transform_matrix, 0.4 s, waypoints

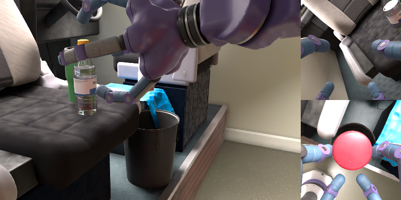R 646 -244 553, 27 8 -96, -44 -88 -20, 62, tips 0 -53 179, 54 5 178, 0 29 174, -29 0 174. L 587 388 630, 93 -23 -29, -25 -97 -2, 109, tips 0 65 179, 65 0 179, 0 -64 179, -65 0 179. Camera 340 872 713, 27 -91 -30, -96 -29 1
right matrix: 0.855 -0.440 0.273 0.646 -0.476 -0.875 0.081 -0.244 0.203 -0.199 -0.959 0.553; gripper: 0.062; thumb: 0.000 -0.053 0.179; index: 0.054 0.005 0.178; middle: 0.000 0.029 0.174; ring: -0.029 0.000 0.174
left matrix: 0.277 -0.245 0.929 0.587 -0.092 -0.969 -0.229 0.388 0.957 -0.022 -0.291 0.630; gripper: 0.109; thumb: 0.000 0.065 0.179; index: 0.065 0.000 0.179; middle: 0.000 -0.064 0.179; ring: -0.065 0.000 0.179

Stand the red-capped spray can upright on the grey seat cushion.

right matrix: 0.940 -0.237 0.245 0.680 -0.276 -0.951 0.138 -0.223 0.200 -0.197 -0.960 0.625; gripper: 0.047; thumb: 0.000 -0.041 0.175; index: 0.038 -0.008 0.174; middle: 0.000 0.028 0.174; ring: -0.029 0.000 0.173
left matrix: 0.276 -0.246 0.929 0.587 -0.092 -0.969 -0.229 0.388 0.957 -0.022 -0.290 0.630; gripper: 0.110; index: 0.064 0.000 0.179; ring: -0.065 -0.001 0.179
